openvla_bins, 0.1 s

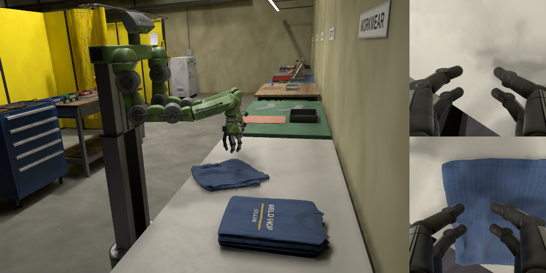R 148 66 1663, 5 96 27, 44 23 -87, 36, tips 18 -26 147, 18 26 147, -18 25 147, -18 -26 147. L 197 -9 1936, 5 96 28, 41 23 -88, 44, tips 18 30 146, 18 -30 147, -18 -30 147, -18 30 146. Base. Camera 1448, -5 -96 -28

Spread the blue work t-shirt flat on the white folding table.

133 125 138 128 124 126 73 128 128 128 128 128 128 128 128 128 128 128 128 130 125 137 127 127 128 89 128 128 128 128 128 128 128 128 128 128 128 128 128 128 128
